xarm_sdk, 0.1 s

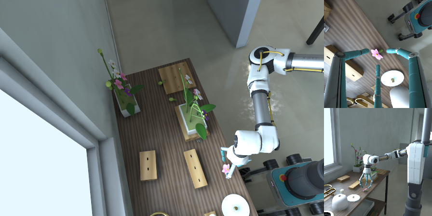R 498 -118 55, 4 6 -100, -42 91 4, 62, tips 0 -38 200, 32 19 200, -33 19 200. Base. Camera 749 54 1079, 0 -48 -88, -97 20 -10
arm.set_servo_cartesian([498.4, -118.4, 55.5, 177.5, 3.4, -155.3])
arm.set_gripper_position(303)
arm.move_thumb(0.0, -37.6, 199.6)
arm.move_index(32.5, 18.5, 199.7)
arm.move_middle(-32.8, 18.9, 199.7)
base.move(0.0, 0.0, 0.0)

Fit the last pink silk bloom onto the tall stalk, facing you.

arm.set_servo_cartesian([513.2, -117.1, 52.9, 169.9, -11.6, -155.2])
arm.move_thumb(0.0, -37.3, 199.6)
arm.move_index(32.3, 18.4, 199.7)
arm.move_middle(-33.1, 19.0, 199.8)
base.move(0.0, 0.1, 0.0)
